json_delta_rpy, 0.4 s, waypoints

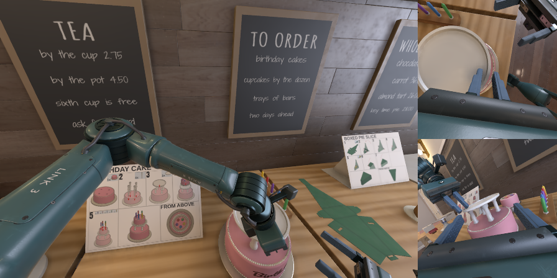R 394 -243 159, 57 80 18, 82 -54 -20, 110. L 378 -100 188, 21 -39 -90, -95 -30 -9, 22. Base. Camera 120 17 576, 90 17 -40, 19 -98 0

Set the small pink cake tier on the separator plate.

{"right": {"position": {"x": 0.1, "y": 0.1, "z": 40.3}, "rotation": {"roll": -0.1, "pitch": 0.1, "yaw": 0.1}}, "left": {"position": {"x": -10.1, "y": 19.3, "z": 44.1}, "rotation": {"roll": 0.0, "pitch": -0.2, "yaw": 0.0}}, "base": {"forward": -0.2, "left": -0.1, "turn_left": 0.0}}
